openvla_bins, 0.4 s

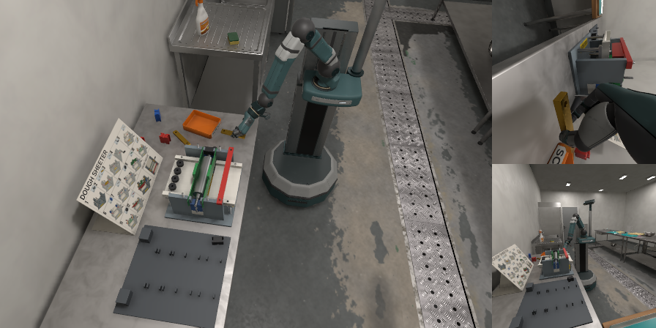R -63 -157 1658, -67 28 69, -28 77 -57, 10, tips 16 28 124, 15 61 125, 7 45 63. Base. Camera 1305, 2 -59 -80

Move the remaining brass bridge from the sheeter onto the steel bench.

129 138 144 127 128 130 0 128 128 128 128 128 128 128 128 128 128 128 128
